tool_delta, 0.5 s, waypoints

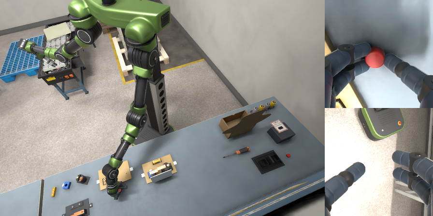R -1015 874 1137, 60 79 -16, 45 -49 -75, 32, tips 0 -25 145, 12 24 146, -12 24 146. L -376 1178 170, 0 100 0, -3 0 -100, 15, tips 0 14 145, 12 -18 147, -12 -18 147. Base. Camera 1196, -6 82 58, 100 7 0

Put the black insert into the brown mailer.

R435537511518479503486t500510498i500492499m500492499 L490478425502498501485t500492497i500509497m500507498 B500500500
